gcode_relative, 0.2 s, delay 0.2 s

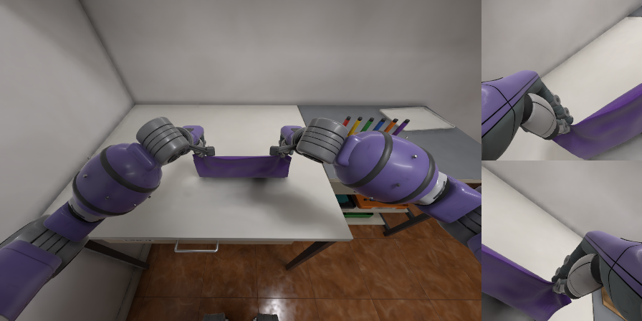R 522 -135 953, 18 0 -98, 98 -1 18, 0, tips 14 40 125, 22 49 125, 4 49 126, -13 47 122. L 524 129 952, 19 0 -98, -98 0 -19, 0, tips 13 -39 125, 24 -47 125, 6 -50 125, -10 -43 55. Base. Head 0 49. Camera 159 0 1327, 66 0 -75, 0 -100 0

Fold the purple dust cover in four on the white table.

T1 G91 G1 X-17.6 Y-0.1 Z-18.3 A-0.5 B-0.8 C0.0 S0.0
T2 G91 G1 X-17.7 Y0.0 Z-18.9 A0.0 B-1.0 C-0.5 S0.0
